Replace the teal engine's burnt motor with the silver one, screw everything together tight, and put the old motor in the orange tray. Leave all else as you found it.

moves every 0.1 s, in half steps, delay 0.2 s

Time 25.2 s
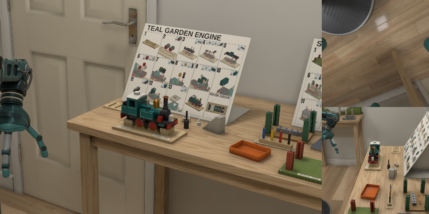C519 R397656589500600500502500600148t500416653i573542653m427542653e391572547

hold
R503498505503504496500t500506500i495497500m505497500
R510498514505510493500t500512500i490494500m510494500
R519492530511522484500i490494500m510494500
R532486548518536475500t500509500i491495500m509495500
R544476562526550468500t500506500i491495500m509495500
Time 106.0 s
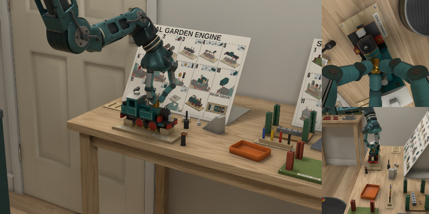C519 R494626637499600499402499481011t500487652i513507652m488507652e438569581

R500502500505456497500
hold
hold
hold
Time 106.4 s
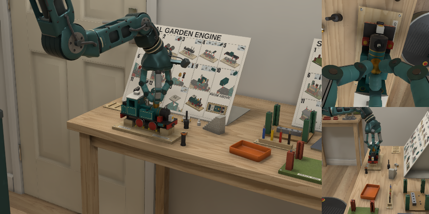C519 R494626638500600500421500439011t500487652i513507652m488507652e437570577

R500502502500502500500t500504498i493497497m507496496
R500502502500504500500t500499500i499500500m501500500
R500502500500512500500i501500500m499500500
R500502500500526500500t500498500i501501500m499501500
R500502500500556500500t500498500i502501500m498501500
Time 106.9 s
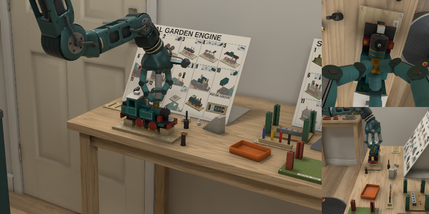C519 R494626638500600500420500440013t500486652i514508652m488507652e437570577

R500502500500586500500t500497500i502501500m498501500
R500502500498600500500i503501500m497502500
R500500502498602498500t500498500i501501500m498501500
R500498502498602498500
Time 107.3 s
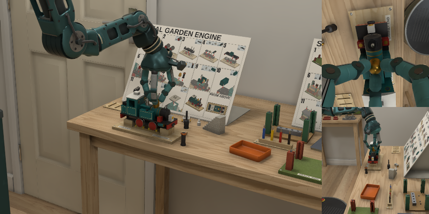C519 R494627637499600501402499481018t500482652i516509652m486508653e438568582

R502498502500604500500
R502498502500604500500t500501500
R502500502500602500500t500501500m499501500
R500500500498602500500t500499500
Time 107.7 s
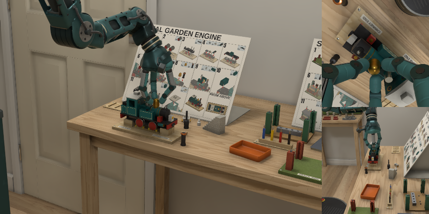C519 R494627638500600501414499551021t500481652i517510652m484509653e444562593

R502500500498604502500t500499500
R502498500500604502500
R502498500500602500500
R500498500500602500500i501500500
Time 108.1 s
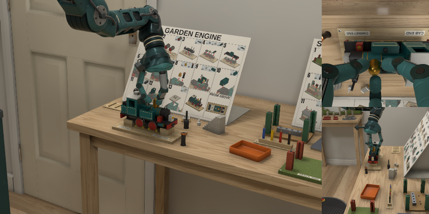C519 R494627638500600500471500596022t500480652i517510652m483510653e453553603

R500498500500602502500
R502500500500602502500
R502500500500604500500
R500500500500604500500
